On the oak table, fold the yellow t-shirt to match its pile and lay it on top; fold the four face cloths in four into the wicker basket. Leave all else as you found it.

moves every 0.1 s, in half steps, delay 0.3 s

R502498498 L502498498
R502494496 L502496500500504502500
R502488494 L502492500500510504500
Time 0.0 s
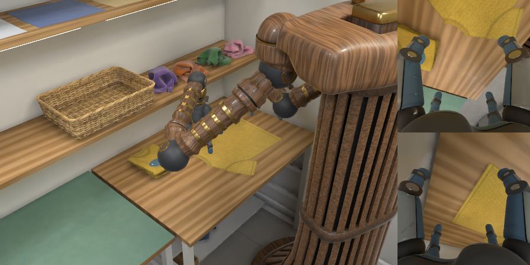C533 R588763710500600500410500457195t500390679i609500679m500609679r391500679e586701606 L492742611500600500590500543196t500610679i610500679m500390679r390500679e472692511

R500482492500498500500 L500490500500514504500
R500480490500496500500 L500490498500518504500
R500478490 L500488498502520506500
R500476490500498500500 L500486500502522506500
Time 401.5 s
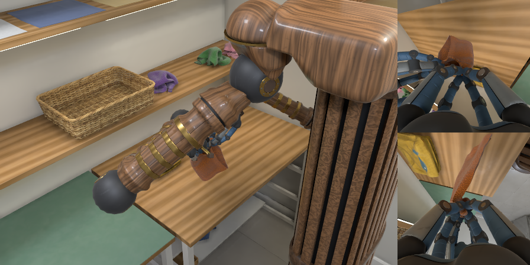C533 R505726581447583484513489401002t500494678i510504678m494515678r478498673e637705567 L490727565514583554498554416003t500509679i514498679m499486677r492497680e442659431

Re486506476
Re486506476
Re486506478 L502498500
Re486506480
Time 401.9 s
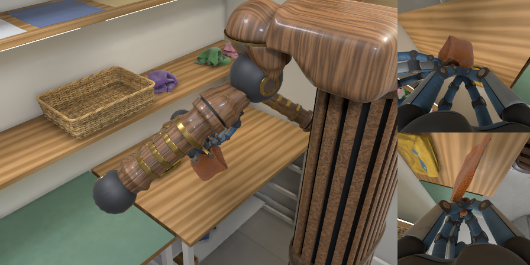C533 R505726581447583484513489401002t500494678i510504678m494515678r478498673e634706561 L490727565514583554498554416003t500509679i514498679m499486677r492497680e442659431

Re488504480
Re488502482
R506506496 L506502494
R508514488 L510508484498500498500
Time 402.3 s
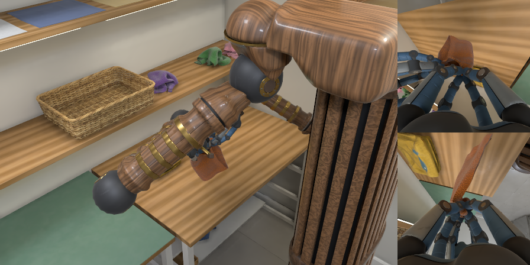C533 R505726581447583484513489401002t500494678i510504678m494515678r478498673e632707557 L490727565514583554498554416003t500509679i514498679m499486677r492497680e442659431

R510520484498498500500 L514512480
R512524482 L514514478496500500500
R512528484498500500500 L512516478496500498500
R510530484496500500500 L508518482496500498500
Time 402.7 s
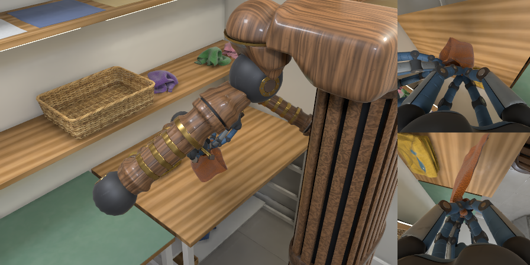C533 R506729579447583484513489401002t500494678i510504678m494515678r478498673e633707554 L491728563515583553498554416003t500509679i514498679m499486677r492497680e442659429

R508532486 L506522486494500498500
R504534488496498498500 L502524492494500498500
R500536494 L496526500496500498500
R496538500496500498500 L492530508496500496500
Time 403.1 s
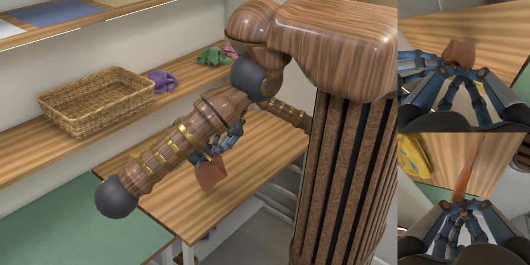C533 R508735576448583482513487402002t500494678i510504678m494515678r478498673e638706554 L493732558516585551499551414003t500509679i514498679m499486677r492497680e444659427

R492538508496500496500 L486532514494498496500
R488538514496500496500 L480534520494500496500
R482538520496500496500 L476536528496500496500
R480538524496500494500 L472538534496500496500t500483490i476502485m501521488r525503483
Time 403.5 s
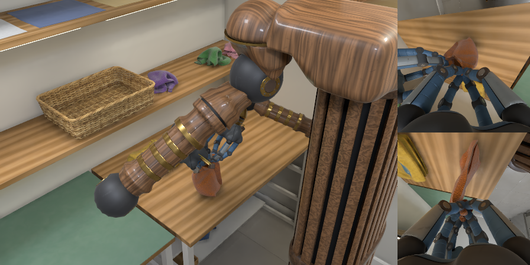C533 R507744575449584479513484402002t500494678i510504678m494515678r478498673e639706554 L491739559518586547501548412003t500509679i514498679m499486677r492497680e443659429

R476538528494500494500 L468536538496500496500
R472538532494500494500 L466536538496500496500t500480487i472502481m501525484r530503478
R470536534496500494500 L466536540496500496500t500477484i467502476m500529479r534503473
R470534536498500494500 L466534540494500498500t500474482i463502473m500533476r538503469
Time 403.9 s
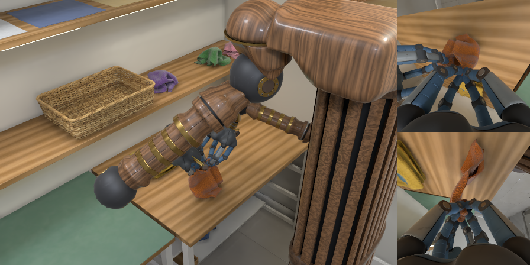C533 R502753579453585476512479403002t500494678i510504678m494515678r479499673e631708554 L485747565521587544502545411003t500509679i514498679m500486678r492497680e441660437

R470532536496500494500 L466530538496498498500t500471479i460502469m500536472r542503465
R470528534496500494500 L470528536496498496500t500469476i457502464m500540468r545503460
R470526532498500496500 L470526534496500496500
R472524532498500496500 L472524530496500496500t500470478i458502466m501538470r543503462
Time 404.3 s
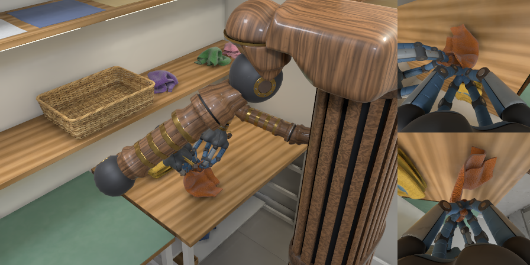C533 R495761587457586472512475404002t500494678i510504678m494515678r479499673e617709553 L477756574524588540503541409002t500508679i514498679m500486677r493497680e439660448

R472520530496500496500 L472520528496500496500t500476483i465502474m501531477r537503470e496498542
R474518528496500496500 L474518526496500498500t500481487i472502481m501524484r529503478e498498542
R476518526498502494500 L476516524498500498500t500485491i478502487m500519489r524503484e502502538
R476516524498502496500 L480516522498498498500i478502486e504504534
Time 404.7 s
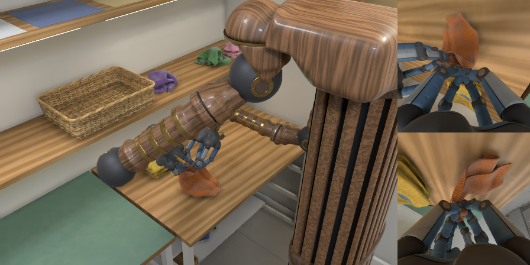C533 R488767594460586469511471405002t500494678i510504678m494515678r479499673e602708554 L470762581527589537505537407002t500508679i514498679m500487677r493497680e438661458

R478514522498500496500 L480514520498498498500
R480514522498500496500 L482512518496500498500
R480512520 L482512516496500498500
R482510518498500498500 L484510516498500498500
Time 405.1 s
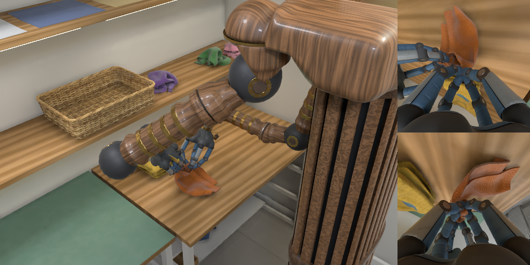C533 R482772600462586466509467406002t500494678i510504678m494515678r479499673e590706555 L464766587529589535506535407003t500509679i514498679m500486678r492498680e438661466

R486510516498500496500 L488508514
R488506514 L490506512500500500500
R494502508 L494504506
R500500502
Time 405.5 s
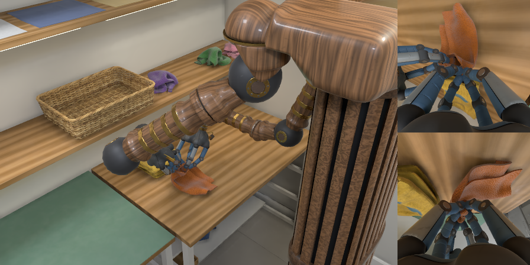C533 R477775604464586464509465407002t500494678i510504678m494515678r479499673e580703558 L460769590531589533507533406003t500509679i514498679m500486678r492498680e439662472

hold
hold
hold
R508490496 L508488496
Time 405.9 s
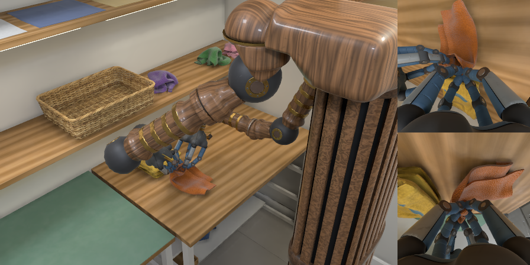C533 R476776606465587464508465407002t500494678i510504678m494515678r479499673e576702559 L459770592532589533507533406003t500509679i514498679m500486678r492498680e440662474

R512478490502500502500 L514478490502500502500
R516472484504500504500 L518470484504500504500e486484478
R520468482504500506500 L520466480504500506500
R522464482504500506500 L522462480504500506500
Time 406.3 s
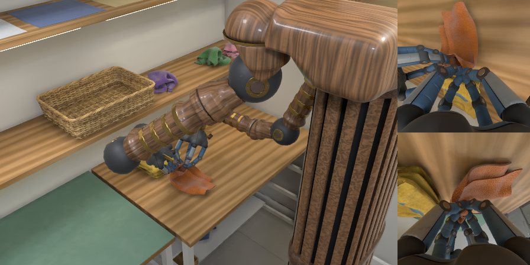C533 R477774605465587465508466406002t500494678i510504678m494515678r479499673e577702559 L459768591531589533507533406003t500509679i514498679m500486678r492498680e440662473

R522462482506500506500 L524460480506500506500
R522460480506498508500 L524456478506500506500
R524456478504498508500 L528456476506500506500
R526454476504500506500 L530454474506500506500
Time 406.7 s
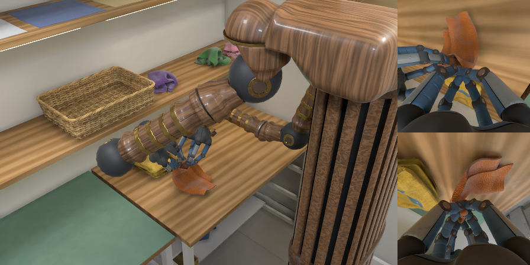C533 R480767601462587469509470405002t500494678i510504678m494515678r479499673e586705556 L463761587527589537505537407003t500509679i514498679m499486678r492498680e437658466

R528452476506500508500 L532452472506500506500
R530452476506500508500 L532450472506500506500e496488462
R530452474506498506500 L532450472506500506500e496486464
R528452474504498506500 L532450472506502506500
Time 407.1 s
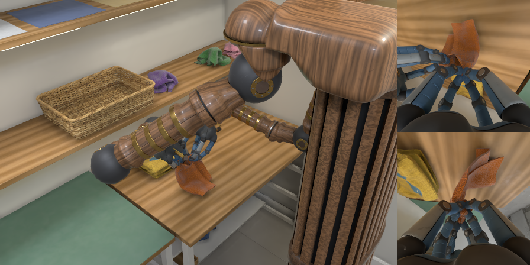C533 R485757596457586473511475404002t500494678i510504678m494515678r479499673e598708554 L469751582522588541504542409003t500509679i514498679m499486678r492498680e435656456

R528454476504500508500 L534454472506502506500t500481488i473502483m501523485r528502480
R528456476504500508500 L532454472506500504500t500483489i475502484m501521487r526502482
R528456474504498506500 L532454472506500504500t500480487i471502481m501525483r531502478
R526458476504498506500 L530458474506500504500t500484491i478502486m500519489r524502484
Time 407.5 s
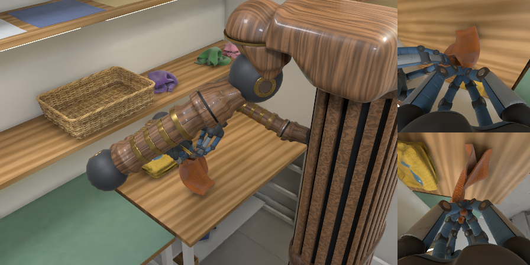C533 R491747591453585477512481403002t500494678i510504678m494515678r479498673e610709553 L475740575518587546501546411003t500509679i514498679m499486678r492498680e435654447

R524462480504500506500 L528462476506500504500
R522464480504500504500 L526466478504502504500
R520466482504498504500e524498508 L524468480504502504500t500484490
R518472486 L520472482504500502500i477502486m500519488
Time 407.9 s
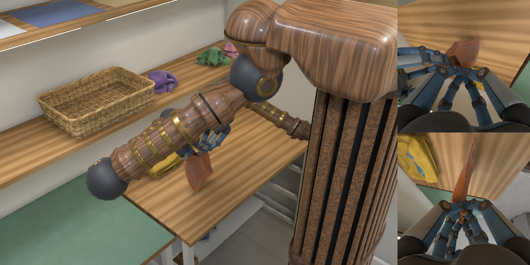C533 R496737586449584481513485402002t500494678i510504678m494515678r478498673e620709553 L481730569515585550500551414003t500509679i514498679m500486678r492498680e437654438

R516478488502500504500 L518478486502500502500
R510488492502500502500 L512486492r525503484
hold
R502498500
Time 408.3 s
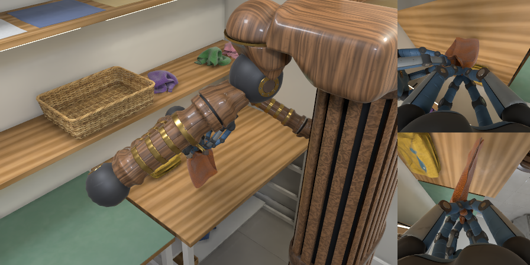C533 R500730582447583483513488402002t500494678i510504678m494515678r478498673e626708554 L485724565513584553498553415003t500508679i514498679m499486678r492497680e438654432

hold
hold
B497500500
B487500500
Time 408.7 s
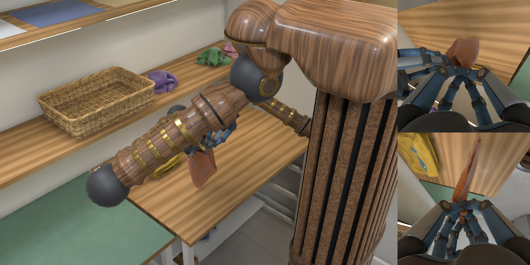C533 R500730582446583483513488402002t500494678i510504678m494515678r478498673e628708554 L486723565513584553498553415003t500509679i514498679m500486678r492497680e438654432

B473500500
B459501500
B449501500
B443501500
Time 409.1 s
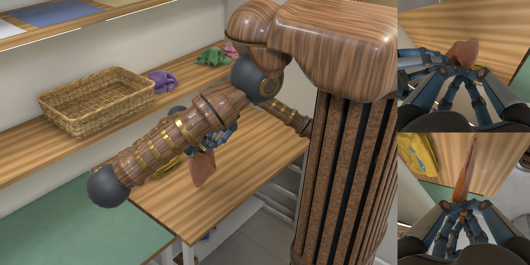C533 R502730580447583483513488402002t500494678i510504678m494515678r478498673e629708553 L488723563514584552498553415003t500509679i514498679m500486678r492497680e440654430

B443501500
B448501499
B457501499
B469501500
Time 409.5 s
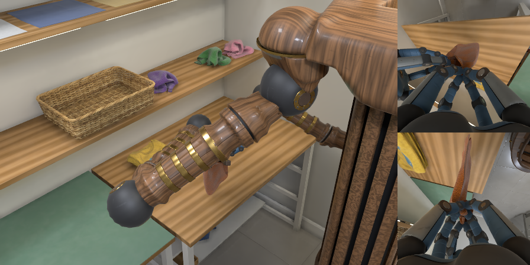C533 R520729562446583483513489402002t500494678i510504678m494515678r478498673e645708538 L506722545513584553498553416003t500509679i514498679m500486678r492497680e455654415

B484500500
hold
hold
hold
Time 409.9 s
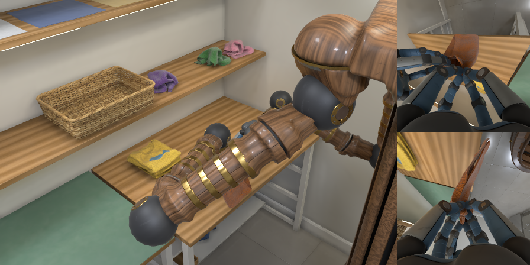C533 R532729550446583483513489402002t500494678i510504678m494515678r478498673e658708524 L518723533513584553497554416003t500509679i514498679m500486678r492497680e468654402

hold
hold
hold
hold
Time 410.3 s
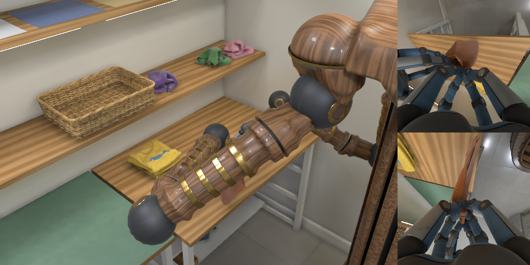C533 R531730552447583483513488402002t500494678i510504678m494515678r478498673e658708523 L517723535513584552498553415003t500509679i514498679m500486678r492497680e469654401

hold
hold
hold
hold
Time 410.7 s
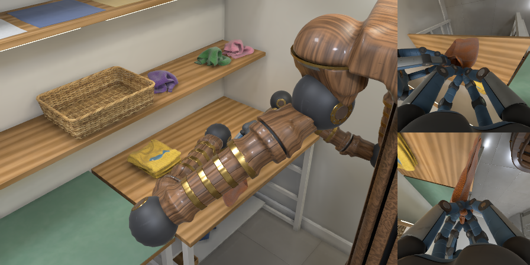C533 R532729550446583483513489402002t500494678i510504678m494515678r478498673e659708523 L518723534513584553497553415003t500509679i514498679m500486678r492497680e469654401

hold
hold
hold
hold
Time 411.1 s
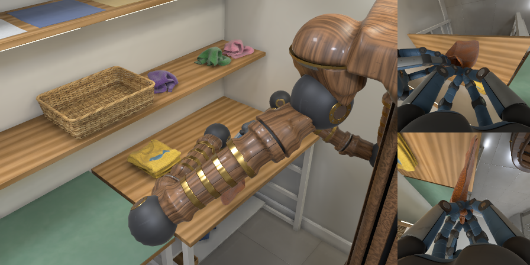C533 R532730551446583483513488402002t500494678i510504678m494515678r478498673e659708523 L517723534513584553497553415003t500509679i514498679m500486678r492497680e469654401

hold
hold
hold
hold
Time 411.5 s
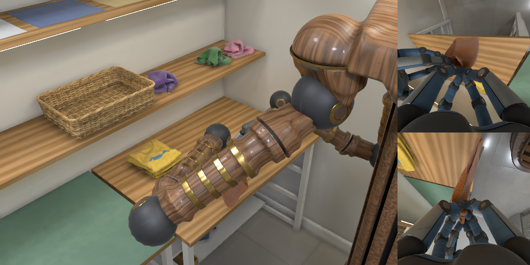C533 R532730551446583483513488402002t500494678i510504678m494515678r478498673e659708523 L517723534513584553497553415003t500509679i514498679m500486678r492497680e469654401

hold
hold
hold
hold
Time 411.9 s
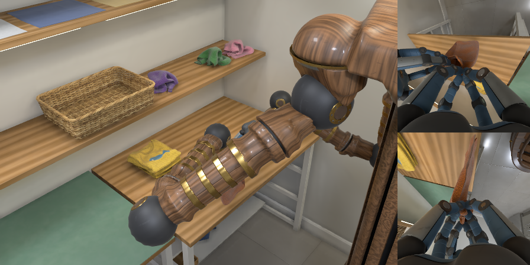C533 R532730551446583483513488402002t500494678i510504678m494515678r478498673e659708523 L517723534513584553497553415003t500509679i514498679m500486678r492497680e469654401

hold
hold
hold
hold
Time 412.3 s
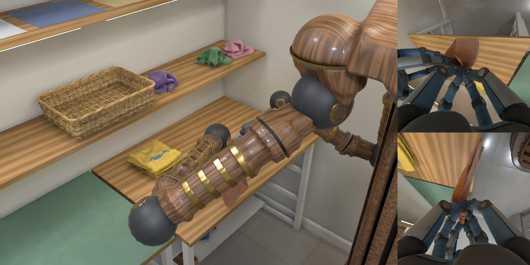C533 R532730551446583483513488402002t500494678i510504678m494515678r478498673e659708523 L517723534513584553497553415003t500509679i514498679m500486678r492497680e469654401

hold
R508508494 L508508494
R514516488 L514518488
R518522486498500500500 L518522486500500498500
